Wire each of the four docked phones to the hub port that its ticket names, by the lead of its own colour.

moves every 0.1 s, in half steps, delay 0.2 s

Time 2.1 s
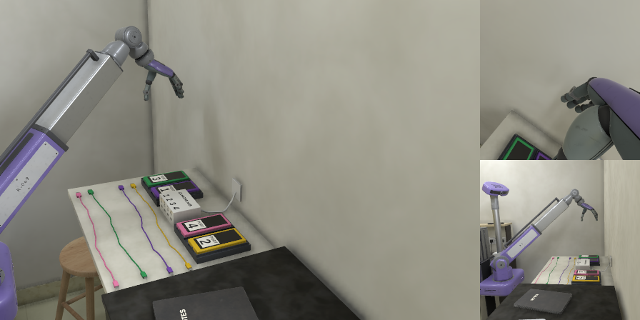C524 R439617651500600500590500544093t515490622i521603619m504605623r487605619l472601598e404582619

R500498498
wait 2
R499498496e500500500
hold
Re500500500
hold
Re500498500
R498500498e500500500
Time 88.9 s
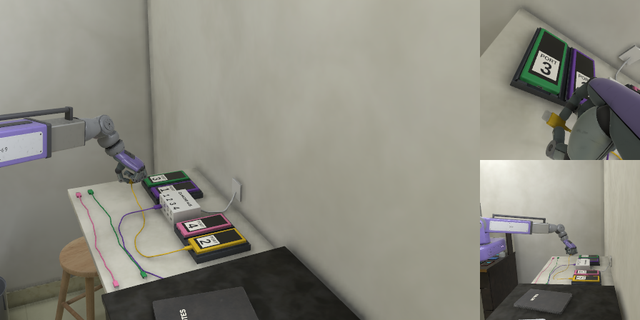C524 R415686615485599499598515511000t517535604i519560603m507532570r492529564l483531556e384628587

R519492458500540500500
R519496456500542500500
R519498456500542498500
R519500456500540498500
R517502456500540500500
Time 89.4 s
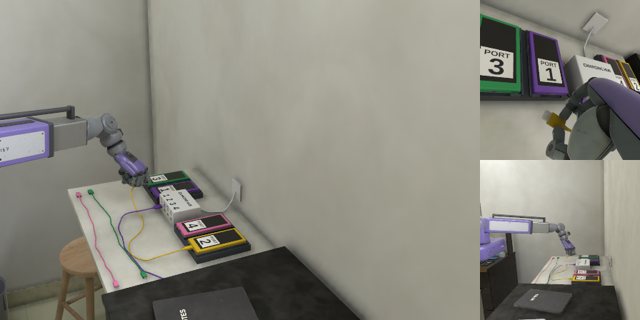C524 R419684606486599505597515479000t517535604i519560603m507532570r492529564l483531556e386626584

R519504454500540500500
R521508455500540500500
R519510454498540500500
R520512452498540500500
R520512452500540498500
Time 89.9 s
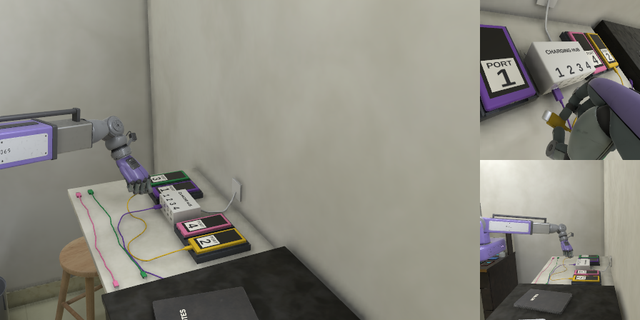C524 R425685595490599510581514444000t517535604i519560603m507532570r492529564l483531556e392627581

R522512453500540498500
R521512455500540500500
R523512459500538500500
R525516472498528500500t502513493i503488492
R528520486498520500500
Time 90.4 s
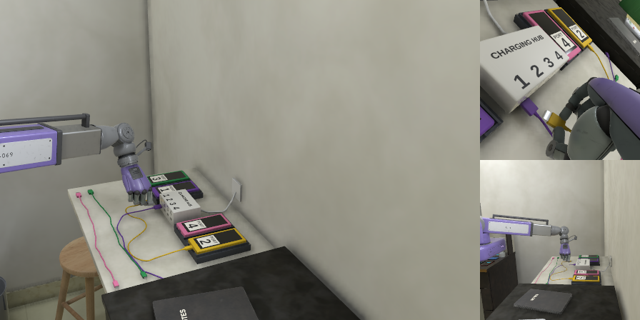C524 R431688583495599513556514419000t517535604i519560603m507532570r492529564l483531556e399630577

R529520498
R528518504
R517512505
hold
hold
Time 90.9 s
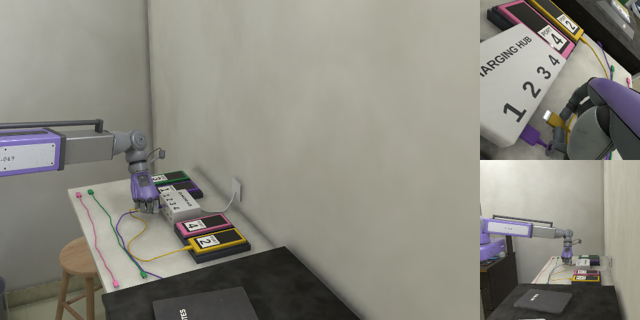C524 R438693580497599513543513411000t518535605i519560602m507532570r492529564l483531556e408635578

hold
hold
hold
R504498499503498494500
R508498501506498489500
hold
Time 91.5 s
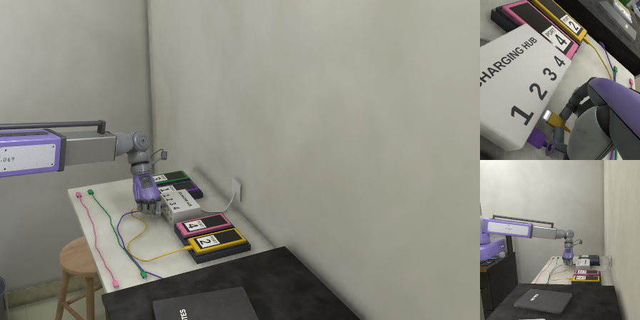C524 R439694581497599513543513411000t518535605i519560602m507532570r492529564l483531556e409635579

hold
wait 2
R502498498
R505498497
R504498499
R504498499
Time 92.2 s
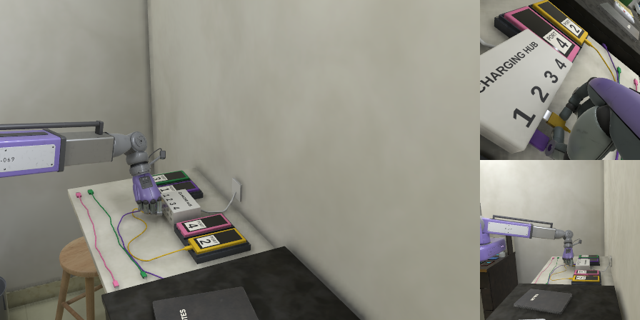C524 R440694582502599515545513411000t518535605i519560602m507532570r492529564l483531556e407636578

hold
R504500499
R504500501
R504500501
R504500501t502515492i503487492
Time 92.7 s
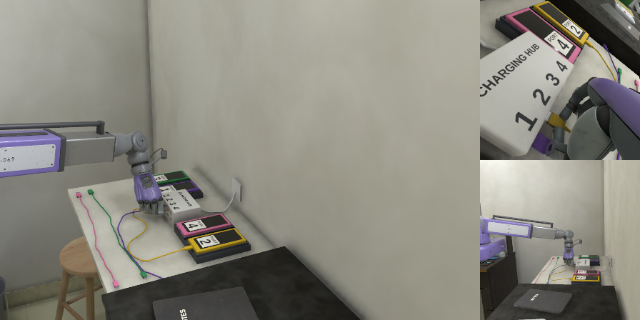C524 R441694582502599516545513411000t517535605i519560602m507532570r492529564l483531556e408636578

R506502503
R506502503
R506502503
R506502503
hold
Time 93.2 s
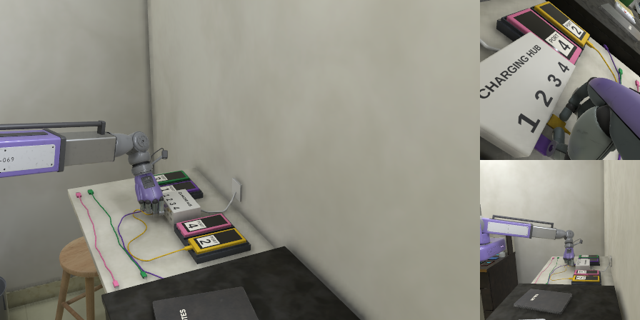C524 R441694582502599516544513411000t517535606i519558602m507532570r492529564l483531556e409636578

hold
R504500501507500507500t504516490
R504500501514500514500
R504498499516502517500
R504496499515502519500
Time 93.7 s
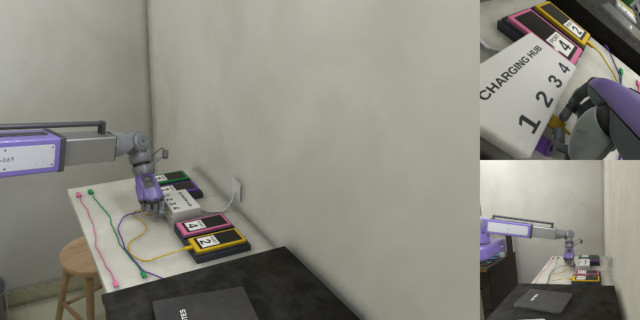C524 R441694582500598517544516412000t516535606i519558602m507532570r492529564l483531556e410635578

R504496499517502519500t503516488i502489494
R504496499518502517500
R504498499510502512500
hold
hold
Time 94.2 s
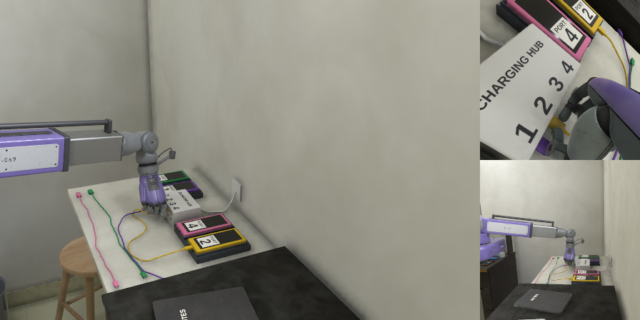C524 R441693582486594531539534414000t518534607i521557601m507532570r492529564l483531556e416632571

hold
R502498500t503518486
Rt503519485i500489494
R504500501
R506500501
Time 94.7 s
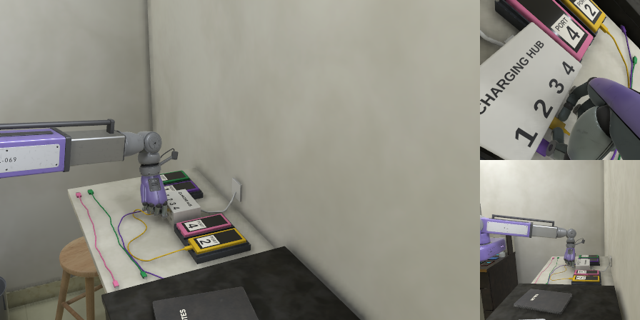C524 R442693582484593533537536415000t517535607i521557601m507532570r492529564l483531556e418632571

R506500503
R504498503
R502498500
Rt504518486i500487492
hold
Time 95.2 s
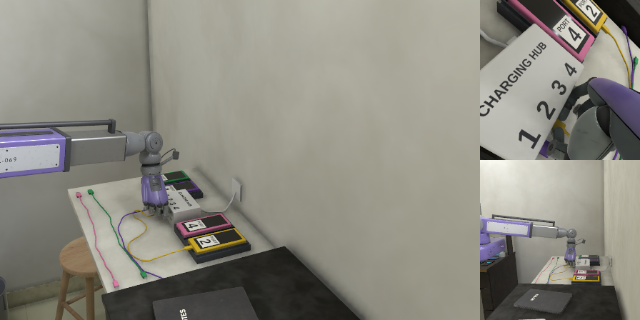C524 R442693583484593533538536415000t517535606i522558603m507532570r492529564l483531556e419632571

hold
hold
hold
hold
hold
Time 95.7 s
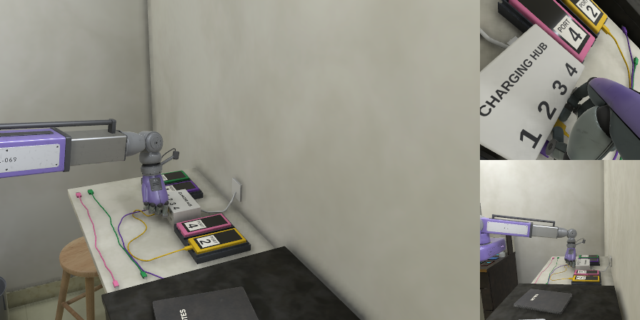C524 R442693583484593533538536415000t518535606i520558603m507532570r492529564l483531556e419632571

R495498495
R487498492i502488492
R481496489500500498500t502517487i501489493
R480496489499500496500
R478494488495500491500t502516488
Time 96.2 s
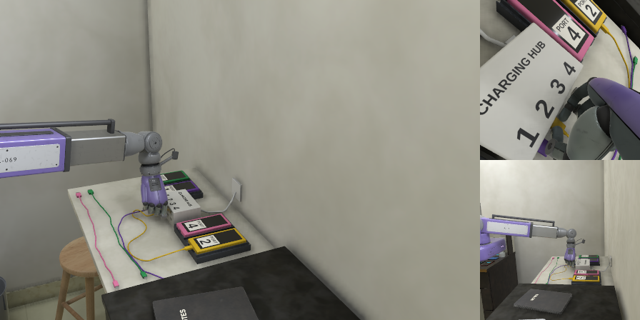C524 R441693582484593533538536415000t519535606i520558603m507532570r492529564l483531556e418632571

R476494488492500487500t502515489i497488492
R476494488492500487500i495488491
R479496491493500491500
R489496494495500493500t503514491i500488491
R497498495498500498500
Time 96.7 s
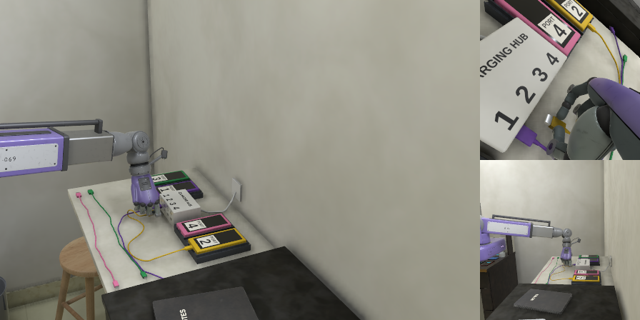C524 R436692580492595529540530413000t518536605i521559604m507532570r492529564l483531556e409631570

hold
Rt503514491i495487490
hold
hold
Rt504513492i500488492
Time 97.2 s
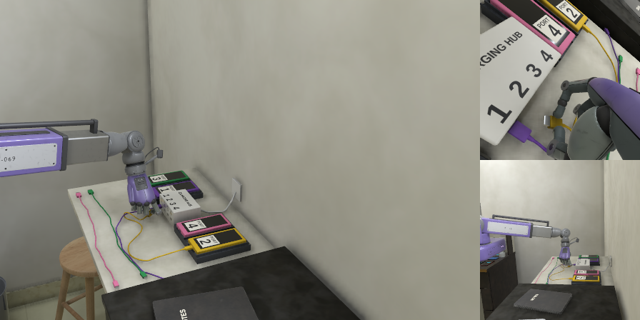C524 R435692579494596527541527413000t517536604i527559604m507532570r492529564l483531556e406632570

Rt502514491i502489494
hold
Rt498512493i500492496
Rt498510495
Rt497495503i498502503m500502513r499501510l499501511
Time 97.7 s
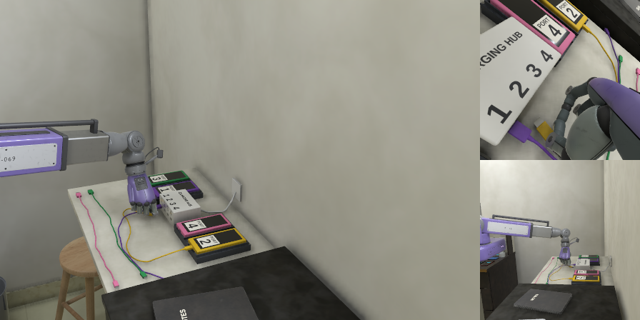C524 R435692579494596527541527413000t521542601i522552600m507532570r492529564l483531556e406632570

Rt498496502i499504503m499504517r499503514l499502514
R496498497498504500500t499493502i499507503
R494498499496510499500t499492500i498509502r500502504
R490498500494518501500t500490501i499510502r500500501
R486498500492524501500t500492501i499508501
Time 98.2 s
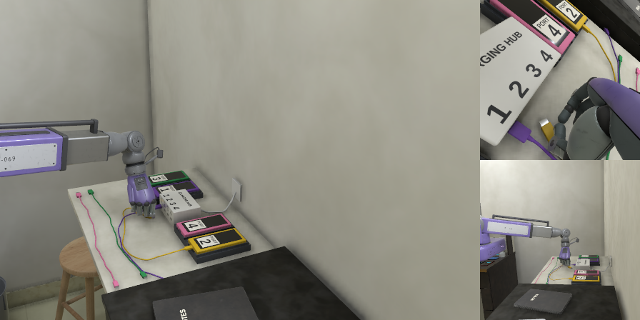C524 R435692579494596527541527413000t518540604i520555603m506535583r492530575l482531567e406632570

R482496499492528501500t500495501l500500501
R480496499489532502500t500498499
R482496499489532504500
R484496501489530504500
R488498500491524503500
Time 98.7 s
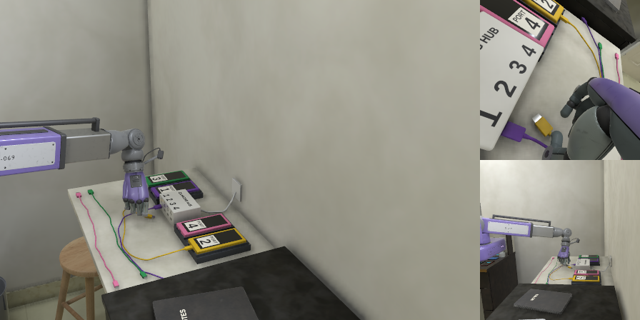C524 R431692579499598520520520404008t518529605i518567605m506536587r491531579l482532570e406632576

R490498500494518501500
R494498499498510502500
hold
hold
R509508497500502500500
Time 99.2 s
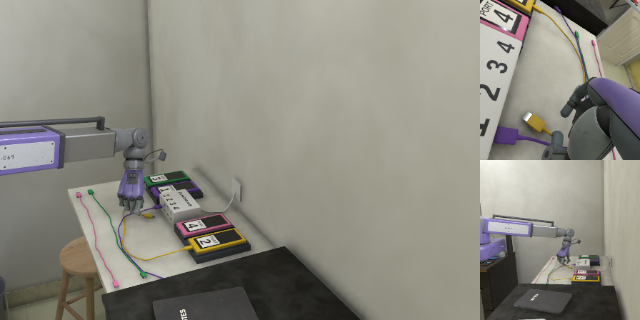C524 R428691580500599514501514401008t518529604i518567605m506536587r491531579l482532570e408633581

R514516498500504500500t500503499i500497499m500499498r500500498l501500499
R516520502t500501500i500499500m501500500r500500499l500500501
R514520504500502500500t500503499i500497499m500500499r500500499l501500500
R507518505500502500500t500499501i500501501m500500501l500500501
R503514507
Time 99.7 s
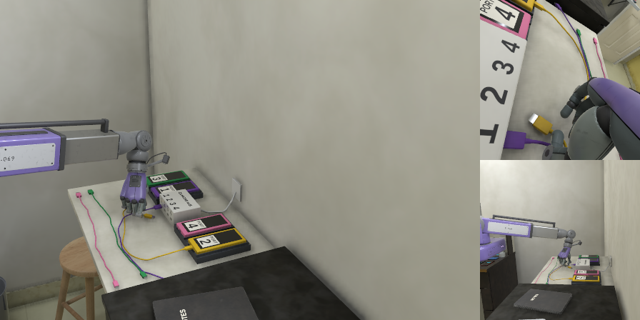C524 R430694580500599514499514401005t518530603i518565604m506536586r491531578l482532570e411636582

R501508504m500500501
Rt500498501
hold
hold
R498500498502502500500i500499500
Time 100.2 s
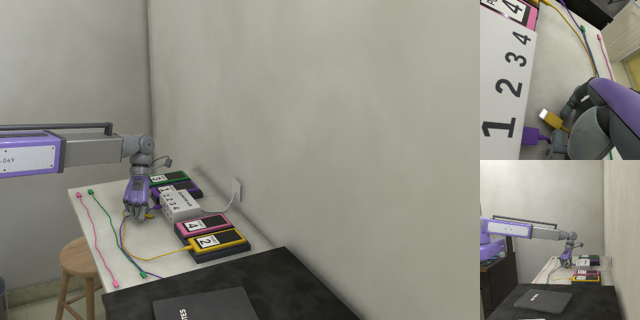C524 R431698581500599514498514401005t518530603i518566605m506536587r492531578l482532570e412638583

R500500500504502501500t500503500i500496499
R500500500506502501500t500504500i500495499
R500502500506502499500
R500500498506504499500t500503500i501495499
R500500498t500500499i501498499
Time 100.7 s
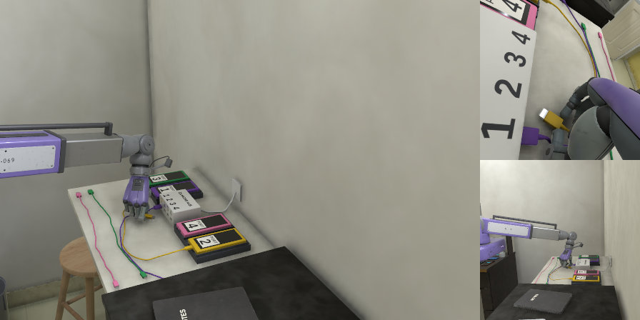C524 R431698582500599516497516401002t518532603i518563605m506536587r492531578l482532570e412638582

R500500498504504501500t500505497i501493496m500499497r500499497l501500498
R500502498504504501500t501511495i502488493m500498496r500499496l502499496
R500500498504502501500t501512495i502487493m500498496r500499496
Rt501512495m500498496r500499496l502499496
Rt501514493i502489494m500498496r500499496l501499496
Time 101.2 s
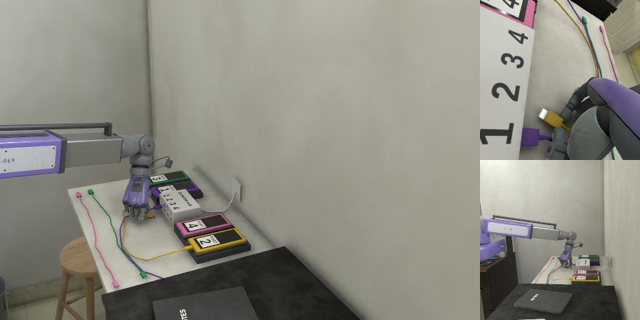C524 R431698582501598520494520402000t517534603i519560603m506535585r492531576l482532568e413638581

Rt502515492i502490495m500499496r500499496
Rm500499496r500499496l501499496
Rt501516490i500491496m500499496r500499496l501500497
Rm500499496r500499496l501500497
R501500496m500499496r500499496
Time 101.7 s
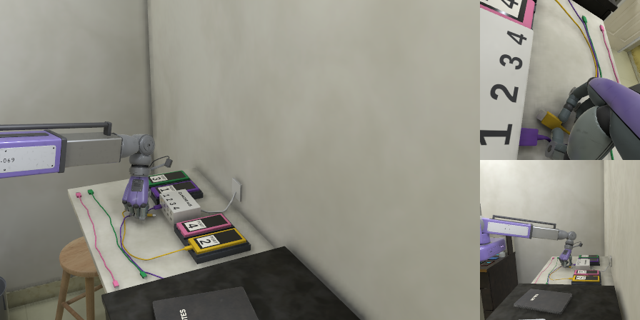C524 R431697582501598521494521402000t518534606i520555601m506533579r492529571l483530562e412637580

R501494492500496500500t502515490m500499496r500499496l500501498
R505492483500492500500t502514490i502491496r500500496
R507492469500486500500m500500497l500501499
R508496461500480500500r500500497l500501499
R507498457500476500500m500501498r500500497
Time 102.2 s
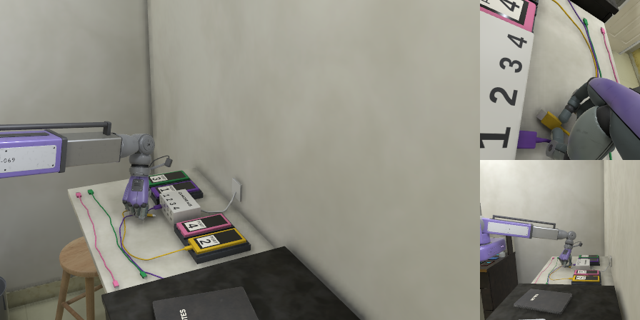C524 R432697581501598521495521402000t517534607i520555601m507531573r492528567l483530558e412636579

R506500462500480500500m500501498
R505502470500486500500
R503504482498492498500t500513491i501495498m500501501r499501500l500500502
R501502492496496497500t500506494i500502501m500500506r500500503l501500506
R498500498494498499500t499497496i498510503m500502509r499501507l500500508
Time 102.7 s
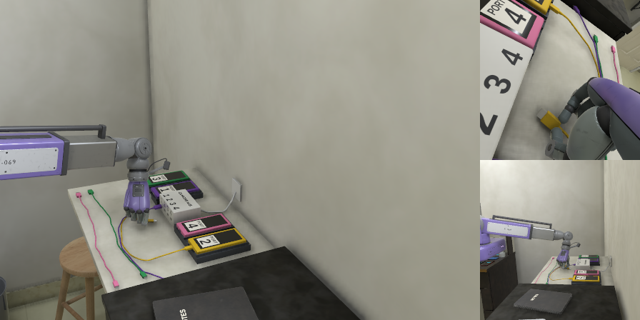C524 R433697572497598521512521403000t518534608i520554601m507532570r492528564l483531556e411636570

R500498498492500499500t499494498i498512504m500502509r500500509l500500508
R500498498492500499500t499492499i498511503m500502506r500501504
R500498500494500499500t500495500r500501503
R498498500496500499500t500499499i499502500m500501503r500501503l500501502
Ri500499500m500501503l500501502
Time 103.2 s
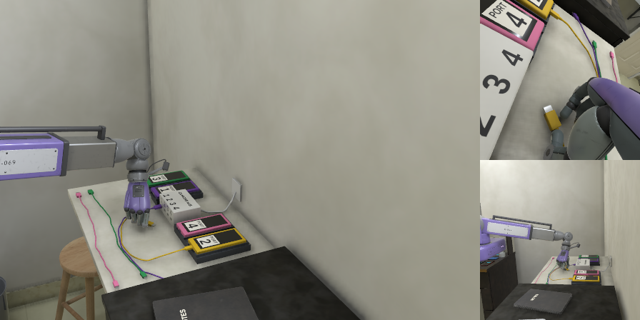C524 R434697571498599516514516402006t517529605i518566605m507534580r492529573l482531565e410637572

Rr499501503l500501502
Rm499501503r499501503l500501505
hold
Rm500501503r500501501l500500502
R500498498500502500500l500500501
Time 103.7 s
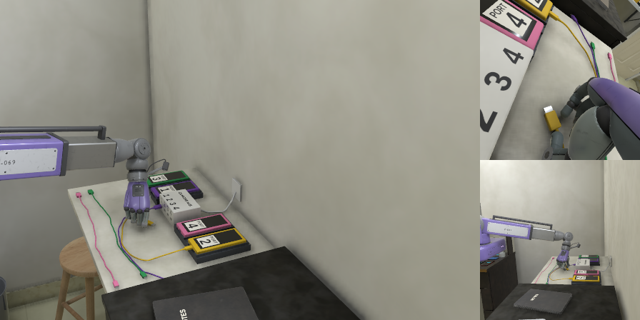C524 R434697571498599514514514402008t517528604i518567605m507535583r491531577l482532568e410638573

R500492498500506500500
R500484500500512500500
R498486502498522500500
R497492504498530502500
R497496504498536502500
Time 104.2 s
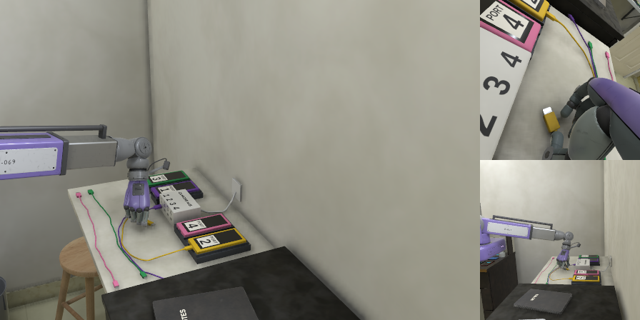C524 R434696571499599514512514402008t517528604i518567606m507536586r491532579l482532570e411637573

R497496504498540500500
R497496506498540500500
R497498506500540500500
R497498504500540502500
R497498504498538502500
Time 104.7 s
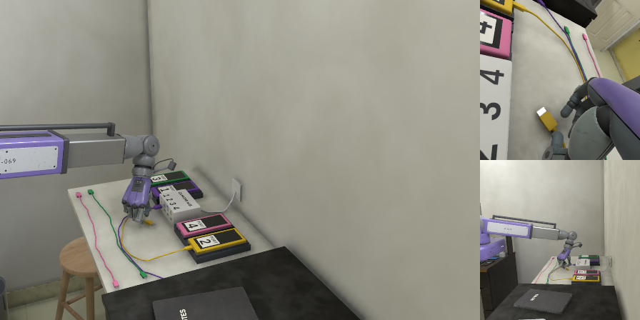C524 R433695573503599511479512403008t517528604i518567606m507536586r491532579l482532570e417636577

R497498504498528502500
R498498502500520500500
hold
hold
hold
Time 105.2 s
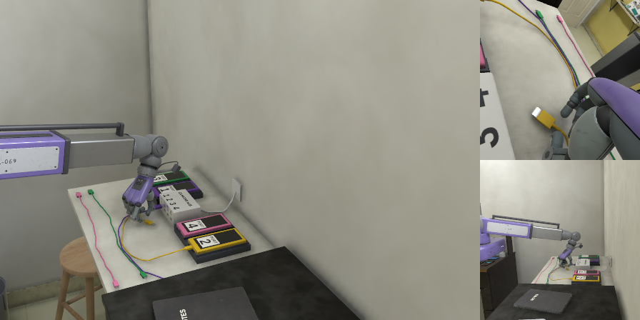C524 R432695574505599509453510412008t517528604i518567606m507536586r491532579l482532570e422637578

R503500496495500505500
R505502497489502508500
R509506495482502509500
R509510495480500509500
R507516495485500508500
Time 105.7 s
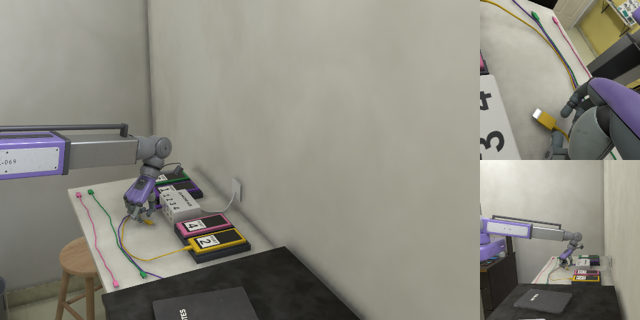C524 R433695574503600505451506413008t517528604i518567606m507536586r491532579l482532570e424638580

R503518496
R501512496498500502500
hold
Rt500502500i500498499
Rt501505500i501495499
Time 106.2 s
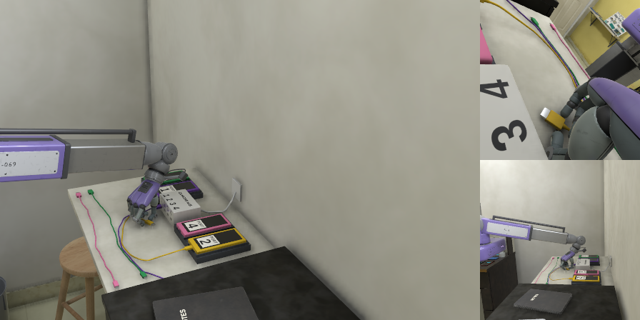C524 R434698573497600495451494413008t517528604i518567605m507536586r491532579l482532570e428644584

hold
Ri501495500
Rt500502501i500495500
Ri500495499
Rt500501499i500497498m500500499r500499498
Rt501506497i502493496m500498496r500499496l501499497
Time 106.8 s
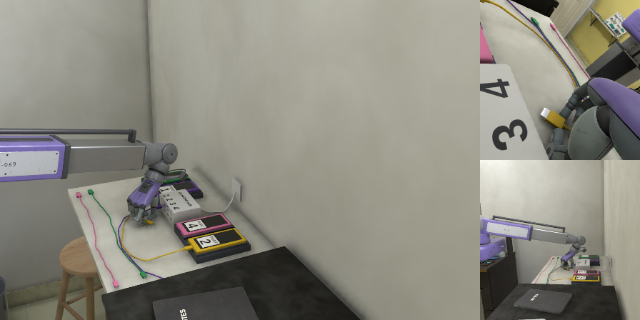C524 R434698573497600495451494413001t518532604i519561605m507536586r491532579l482532570e429644584

Rt501509495i502490493l502499496
Rm500498496r500499496
Rt501510495i502488493m500498496r500499496l502500496
Rt501510496m500498496r500499496l501499496
Rm500499496r500499496l501499496
